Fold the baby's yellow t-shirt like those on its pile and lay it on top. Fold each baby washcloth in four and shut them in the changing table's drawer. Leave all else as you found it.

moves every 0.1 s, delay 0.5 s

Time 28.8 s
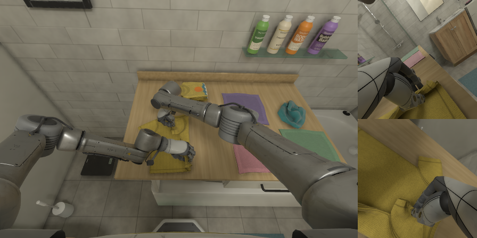C552 R496683380550586500414550500000t518548632i518562636m506558635r489554631e554602321 L514684331534594500406534500013t516464634i525435635m507435635r489435631e408602310 E500552

Rt503527485 L497500499500500509500t500501500i500499500m500498500r500499500
Rt503527485 L497500499500500510500t499504500i500496500m500496500r500496500
Rt503527485 L497500499500500510500t500501500i500499500m500499500r500499500
Rt503527485 L496500498500500510500t499504500i500496500m500496500r500496500
Rt503527485 L494499498500500510500t500501500i500499500m500499500r500499500
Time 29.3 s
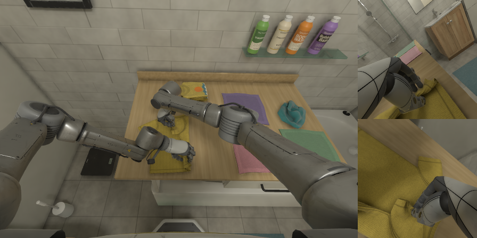C552 R496683380550586500414550500000t518548632i518562636m506558635r489554631e554602321 L512684330524597500403524500019t516467634i525432635m507432635r489431631e411594316 E500552

Rt503527485 L493499499500500510500t499504500i500496500m500496500r500496500
Rt503527485 L492499499500500510500t500501500i500499500m500499500r500499500
Rt503527485 L489499498499500510500t499504500i500496500m500496500r500496500
Rt503527485 L486499499500500510500t500501500i500499500m500499500r500499500
Rt503527485 L485497498500501507500t499504500i500496500m500497500r500497500
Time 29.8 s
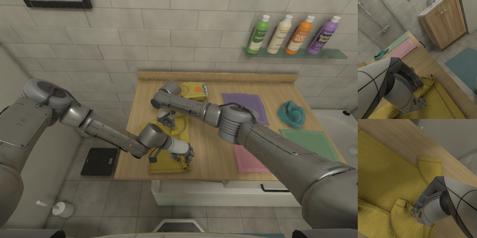C552 R496684380550586500414550500000t518548632i518562636m506558635r489554631e554602321 L509684330507600501400507500028t515471634i525427635m507427635r489427631e417583325 E500552

Rt503527485 L485494499500500504500m500498500r500498500
Rt503527485 L485488499500500501500i500498500
Rt503527485 L487483499500500498500
Rt503527485 L492486499
Rt503527485
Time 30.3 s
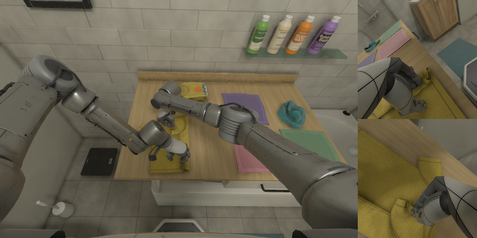C552 R496683380550586500414550500000t518548632i518562636m506558635r489554631e554602321 L502683330491600501400491500035t514475634i525424635m507423635r489423632e426570331 E500552

Rt503527485 L502500500
Rt503527485
Rt503527485
Rt503527485
R500499497500500501500t503525487i503477490m500492496 L498499499500500499500
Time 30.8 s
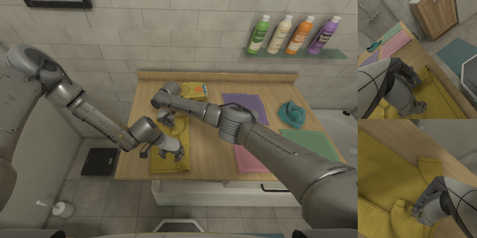C552 R496683380550586500414550500000t518548632i518562636m506558635r489554631e555602321 L495677329491600501400491500040t514477634i525421635m507422635r489421632e420563330 E500552

R499500497501500503500t501513494i504484494m500496498r500503500 L493496500
R499500497501500505500t499497501i505495498m500502500r500508500 L488494501500500499500
R499501496500500506500t498490503i503501499m500505501r500508500 L487494501500500499500
R499500496500500506500t498489503i502501499r500506500 L486494501500500499500
R497500496500500506500t498488502i501504500m501505500r500505500 L485493501500500499500
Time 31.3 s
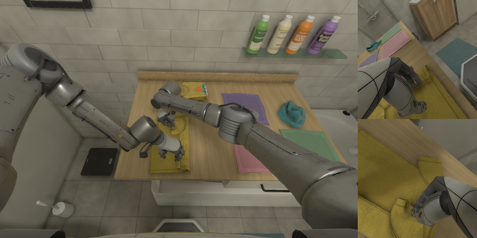C552 R496683380550586500414550500000t518548632i518562636m506558635r489554631e554602321 L495677329491600500400491500040t514477634i525421635m507422635r489421632e420562330 E500552

R497500497500500506500t499495500m500502500r500503500 L484493502500500499500
R497501497500500506500t500497500i500503500m500503500r500504500 L484494503
R498501497500500507500 L484494503500500499500
R497500497500500508500t500498500i500503500m500503500r500503500 L484494504499500498500
R497500497500500509500m500503500 L484495504
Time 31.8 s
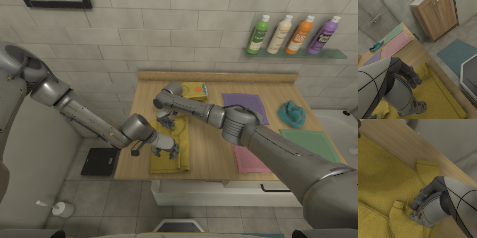C552 R494684380543590500410543500007t517539634i525562635m506563636r489563631e557604321 L488674330493600501400493500040t514477634i525421635m507422635r489421632e413560328 E500552

R496500497500500509500t499497500i500504500m500503500r500503500 L484496505500500498500
R497500498500500509500i500502500 L484496505
R496499498500500509500t499496500i500503500m500503500r500504500 L483496506500500498500
R496500498500500509500t500498500r500502500 L483496506
R496500498500500509500t499497500i500504500m500504500r500503500 L482496507500500498500
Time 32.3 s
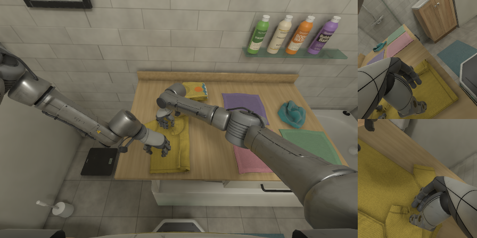C552 R491684380532595500405532500017t516534634i525567635m506567635r489568631e561606320 L479671332496600500400496500040t514477634i525421635m507421635r489421632e404556324 E500552

R494500498500500510500i500502500m500502500 L481496507
R492499499500500510500t499496500i500504500m500503500r500503500 L479496507
R490499498500500510500t500498500i500502500 L478495508
R489499498500501510500t499497500i500503500m500503500r500503500 L477495510e477497481
R490498498500501510500e477496501 L477496510e478499481
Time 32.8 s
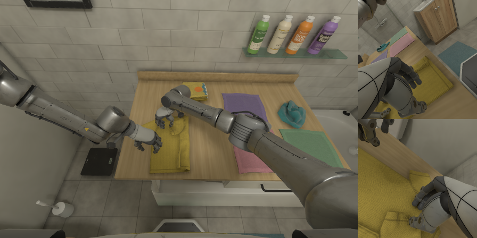C552 R488684379517599500401517500025t515530634i525571635m506571635r489572631e565609318 L470668335499600500400499500040t514477634i525421635m507421635r489421632e397553319 E500552

R492495498500502508500t500497500i500503500m500503500r500503500 L478497509e481499483
R495490498500504505500 L481498509
R497484496500507503500 L484501508
R499481495500507502500 L489500506
R501489496 L495500503
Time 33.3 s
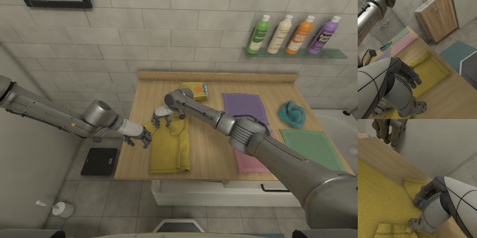C552 R482684379500600500400500500033t515526634i525576635m506576635r489576631e565611316 L458665340500600501400500500040t514477634i525421635m507421635r489421632e390549314 E500552

hold
hold
R501500499
L502501499
hold
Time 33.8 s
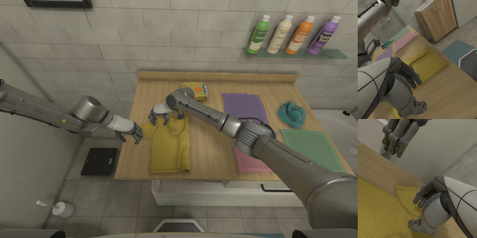C552 R479677379493600500401493509038t514524634i525578635m506578635r489578631e570613315 L449665344500600500400500500040t514477634i525421635m507421635r489421632e387547311 E500552

R501499498 L503500498
R501499498 L503500498
hold
hold
R506497496500500499500 L501500499
R511494492i500499500 L500500499t500499500
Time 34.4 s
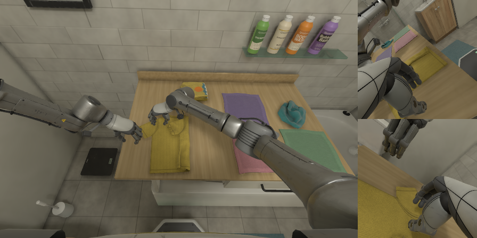C552 R479677379493600500401493509038t514524634i525578635m506578635r489578631e571613315 L448665344500600500400500500040t514477634i525421635m507421635r489421632e387547311 E500552

R516492490500499499500 L499500500
R517492488 L499500501i500501500m500501500
R517491487500499499500 L499501502
R517491485500499498500m500499500r500499500 L499501504i500501500r500501500
R517490483499498498500 L498501505
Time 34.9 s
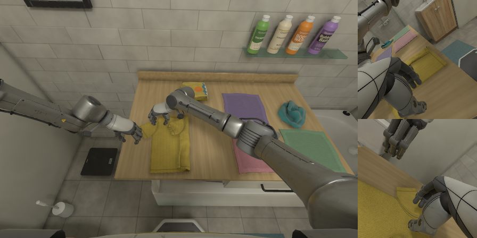C552 R480676378494600500401494509038t514524634i525578635m506578635r489578631e572613315 L448665344500600500400500500040t514477634i525421635m507421635r489421632e387547311 E500552

R517490481499498498500 L499500507
R516491479 L499500508t500499500i500501500
R514493476500499498500t500501500 L500500510m500501500r500501500
R511495475500498498500 L500501512t500495500i500502500
R508498473499498497500 L500501514t500499500i500501500
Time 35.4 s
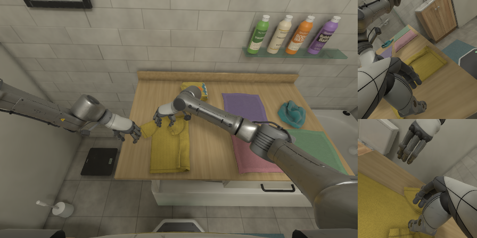C552 R488671372496600501400496507037t514524634i525577635m506577635r489578631e583615312 L447665346500600500400500500038t514476634i525422635m507422635r489421632e387547311 E500552

R504500470499498496500 L501503519
R501501466499498495500 L504506525i500499500
R498501464499498494500 L508510529t500501500
R495501464500499494500 L510512532
R492501467500499494500 L511513531e512529507
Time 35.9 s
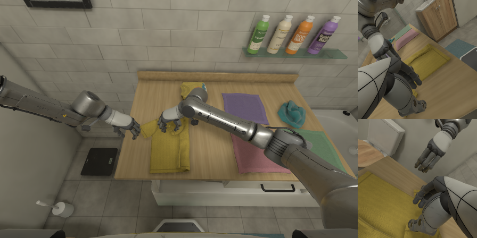C552 R495667359501600501400501504036t514525634i525577635m506577635r489578631e595617307 L445665352500600500400500500033t515473634i525424635m507423635r489423632e389548313 E500552

R490502470499499494500 L512513528e511533506
R487502475499499494500 L513515521e510530503
R484503479500499492500 L514515517501500499500
R480505483500499491500 L515516513
R478508485500500491500 L515516511
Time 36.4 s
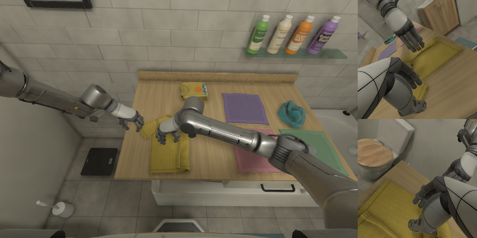C552 R494667343510600501400510502036t514525634i525577635m506577635r489577631e597619304 L447669365500600500400500500035t514475634i525423635m507423635r489423632e396553319 E500552

R477508487500500492500 L512516508
R479508490500500493500 L509516505500500499500
R481506492500500494500 L506515501
R484505494500500494500 L503514499
R487504495500500495500 L502513498
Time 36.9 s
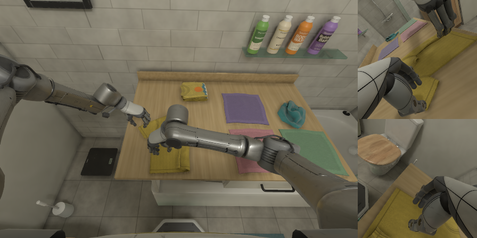C552 R486669332523597500403523500036t514525634i525577635m506577635r489577631e588621305 L453677375501600500400501500036t514475634i525423635m507423635r489423632e405564324 E500552

R490504497500500496500 L501511498
R494502498 L502507499
hold
hold
hold
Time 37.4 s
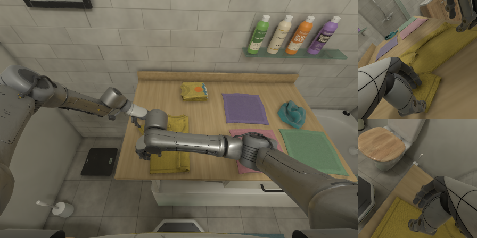C552 R476672328535594500406535500036t514525634i525577635m506577635r489577631e573621308 L456685378502600500400502500036t514475634i525423635m507423635r489423632e411573325 E500552

hold
hold
R501502500
hold
L501502498500500500500t500501500
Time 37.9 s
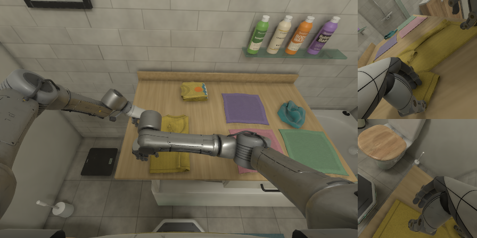C552 R473672328538593500407538500036t514525634i525577635m506577635r489577631e568620309 L456687378502600500400502500035t514475634i525423635m507424635r489423632e412576325 E500552

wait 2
Li500501500
L502502498t500499500m500501500r500502500
Lt500498500r500504500
L503502498t500492499i500504500m500502500r500505500
L504502498t501487497i499507498m500504499r500504500
L505502498t501486497i499508498m500504499r500503500
L504502498t500490498i499506499m500504499r500503500
L504501498t499495499
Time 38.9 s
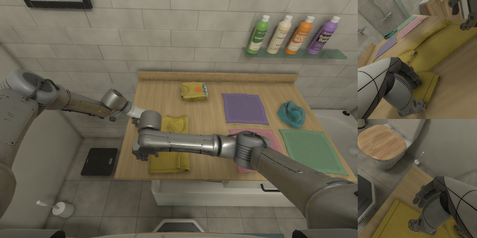C552 R473673328538593500407538500036t514525634i525577635m506577635r489577631e568620309 L456687378502600500400502500035t514475634i525424635m507424635r489423632e412576325 E500552

R501501499 Lt499497500i500503500m500503500r500503500
L504500498t499497499i500503499m500503500r500503500
Lt499497499i500503499m500503500r500503500
L504501498t499497499i500503500r500503500
L504501499t499498500
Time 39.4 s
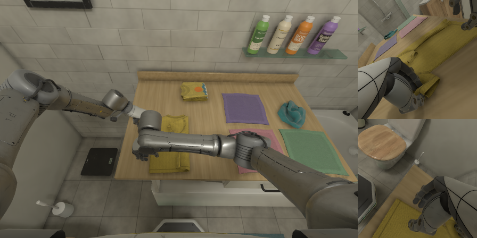C552 R473673328538593500407538500036t514525634i525577635m506577635r489577631e568620309 L458687378502600500400502500015t517461631i524431634m507429634r489429632e412576325 E500552

L504500499t499498500i500502500m500501500
L504500499t499497500i500502500m500502500r500502500
L504500498t499497500
Lt499497500i500502500r500502500
Lt499497499m500502500r500502500
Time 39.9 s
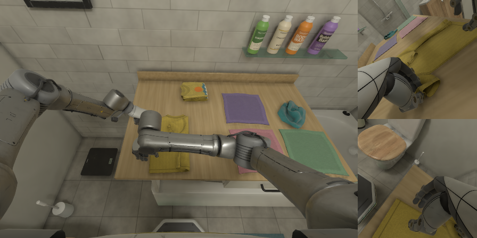C552 R473673328538593500407538500036t514525634i525577635m506577635r489577631e568620309 L459687378502600500400502500006t518457631i524436633m507433634r489434632e413576325 E500552

Lt499496499i500503500r500502500
Lt499496498m500502500r500502500
Lt499496499i500503499m500502500r500502500
Lt499496499i500504499m500502500
Lt499495499
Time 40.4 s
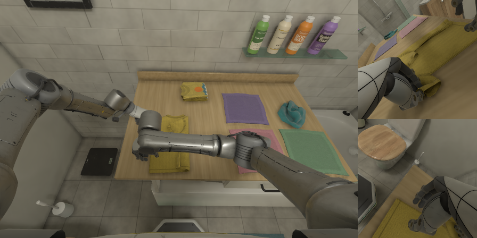C552 R473673328538593500407538500036t514525634i525577635m506577635r489577631e568620309 L460687378502600500400502500001t518455631i524439634m507436633r489437632e413576325 E500552

Lt500495499m500502500r500501500
Lt500495498i499505498r500502500
Lt500494498m500502500
Lt500494498m500502500
Lt500494498
L502497499500500501500t500494498r500501500
L503491499500500503500t500494498m500502499
L505485499500500505500t500494498i499506498
L507481499500500506500t500494498
L509479498500500506500t500494498
L511479498500500506500t500494498e496482501
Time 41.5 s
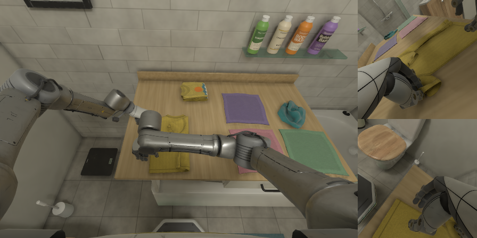C552 R473673328538593500407538500036t514525634i525577635m506577635r489577631e568620309 L460687378502600500400502500000t518454632i524439634m507440634r489442632e413576325 E500552

L513480499500500506500t500494498e497486501
L514481499500500506500t500494498e497487500
L514483499500500506500t500494497e500489502
L515485499499500505500t500494497e499492500
L512489499499500504500t500494498e494498497
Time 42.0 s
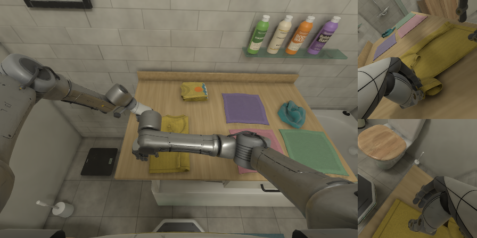C552 R473673328538593500407538500036t514525634i525577635m506577635r489577631e568620308 L461680378494600500400494500000t518454632i524439634m507440634r489443632e414566328 E500552

Lt500494498e490504496
Lt500493498
Lt500494498
Lt500494498
Lt500494497
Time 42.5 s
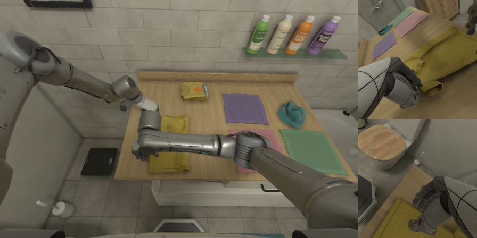C552 R473673328538593500407538500036t514525634i525577635m506577635r489577631e568620309 L467670378484599500401484500000t518454632i524439634m507440634r489443632e420555331 E500552

Lt500494497
Lt500494497
Lt500493498
R501502501500500499500 Lt500493498
R499504505 Lt500493498
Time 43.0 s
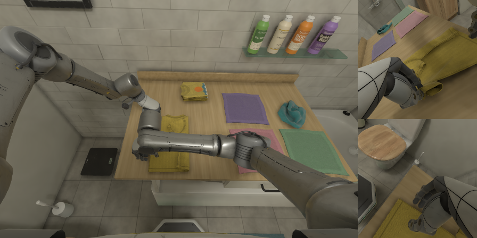C552 R473672328538593500407538500036t514525634i525577635m506577635r489577631e568620309 L468669378483599500401483500000t518454632i524439634m507440634r489443632e421554331 E500552

R497505508500500498500i500499500m500499500 Lt500494498
R496506509500500498500 Lt500494497
R497507508500500497500 Lt500494497
R498508508501500497500 Lt500494498
R498508508501500497500t500501500r500499500 Lt500493498
R499509508500500497500 Lt500493498
R499510507500500497500i500499500 Lt500493498
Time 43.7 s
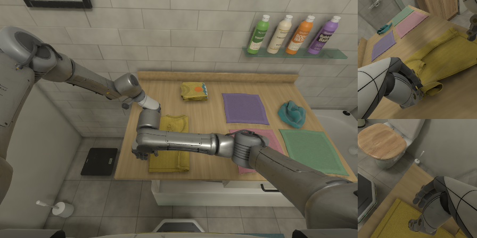C552 R472673330539592500408539500036t514525634i525577635m506577635r489577631e565619309 L468669378483599500401483500000t518454632i524439634m507440634r489443632e420554331 E500552

R500511507500500497500 Lt500494497
R501512506501500497500t500502500i499500500r500499500 Lt500494497
R503513505501500497500t501506499i499498500m500498500 Lt500494497i499507498
R507511502500500497500t500501500i500499500r500499500 Lt500493498
R511507499t500503500m500499500r500499500 Lt500493498
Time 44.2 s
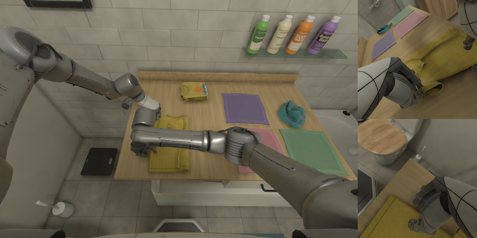C552 R471677335545590500410545500035t514525634i525576635m506576635r489577631e559617311 L468669378483599500401483500000t518454632i524439634m507440634r489443632e421554331 E500552

R513503496t500506499i500497500m500498500r500498500 Lt500493498m500502500
R513501493t500499500i500499500m500499500 Lt500493498r500501500
R510501490t500499500i500501500r500498500 Lt500493498
R506501489t499497500i500500501r500499500 Lt500492497m499503499
R504501489t500501500i500499500m500499500r500497500 Lt500492497i499507498r500501500
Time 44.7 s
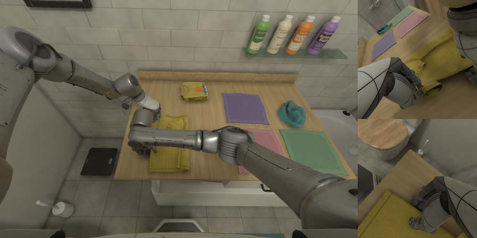C552 R471683338550587500413550500029t515529634i524574635m506575635r489576631e555616311 L468669377483599500401483500000t518454632i524440635m507440634r489443632e421554331 E500552

R502501488t500506499i500496499m500498499r500495500 Lt500492497
R503501488t499500500i500498500m500499500r500499500 Lt500492497
R503501488r500502500 Lt500492497i499508497
R503501490 Lt500491497
Lt500491497
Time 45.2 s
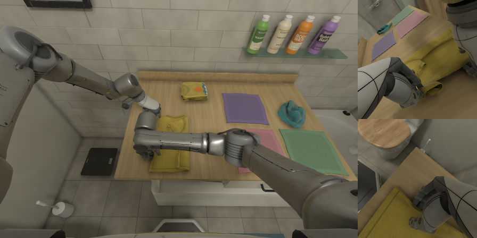C552 R476684335550587500413550500028t515529634i525574635m506573635r489573631e560618310 L468669378483599500401483500000t518454632i524439635m507441635r489444632e420554331 E500552

Lt500491497
Lt500491497r500501500
Lt500491497
R503501499500500504500t500499500i500502500m500501500r500501500 Lt500491497m500503499
R506501499500500512500 Lt500491497
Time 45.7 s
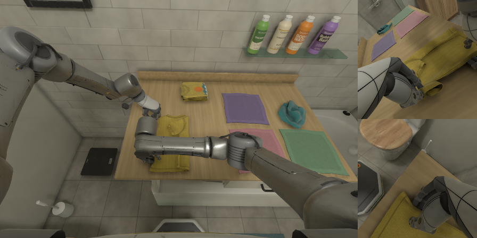C552 R477684329550587500413550500026t515530634i525571636m506572635r489572631e562620308 L468669378483599500401483500000t518454633i524440635m506441634r489444632e421554331 E500552

R508502499500500518500t500498500r500501500 Lt500491497
R509503499500500520500i500501500m500501500 Lt500491496
R508504499501500519500 Lt500491496
R506504499500500518500 Lt500491496
R505504499500500517500 Lt500491497
